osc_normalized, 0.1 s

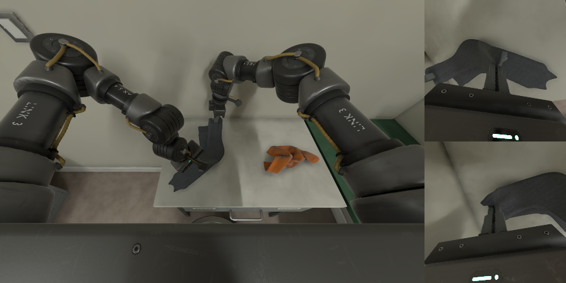R 635 -18 890, 6 10 -99, -99 -9 -7, 3. L 392 62 889, 25 -27 -93, -63 68 -37, 3. Base. Head 0 55. Camera 122 0 1421, 57 0 -82, 0 -100 0

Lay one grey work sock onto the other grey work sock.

[-0.002, 0.045, -0.056, 0.000, 0.000, 0.000, 1.00, -0.021, 0.039, -0.050, 0.017, 0.019, 0.002, 1.00, 0.000, 0.000, 0.000, 0.000, 0.000]
